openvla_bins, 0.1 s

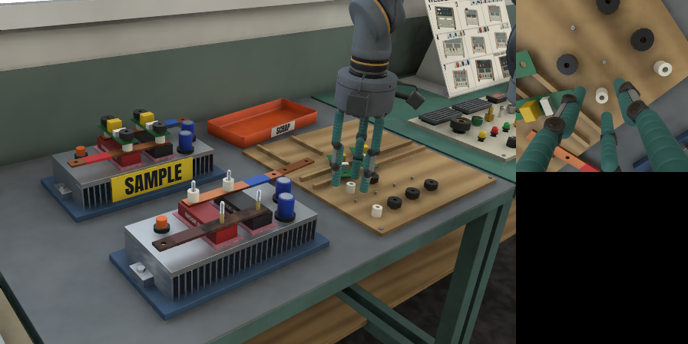R 174 11 1016, -6 89 44, 63 38 -68, 45. Camera 494, 6 -89 -45

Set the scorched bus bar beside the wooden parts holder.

123 119 117 128 133 130 89
